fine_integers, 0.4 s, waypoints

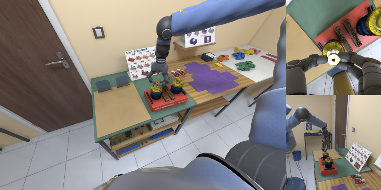R 657 -241 973, 0 1 -100, -52 -86 -1, 23, tips 0 -26 158, 15 21 160, -15 20 160. Head -12 47. Camera 134 -22 1452, 67 -14 -73, -21 -98 0
65682,-24126,97272,-30217,8384,-12,2343,0,-2552,15816,1517,2094,16007,-1517,1989,16025,-2088,8188

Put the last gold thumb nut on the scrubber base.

65690,-24060,96309,-30159,8557,-34,862,0,-2029,15604,1517,1555,15801,-1517,1441,15812,-2093,8188
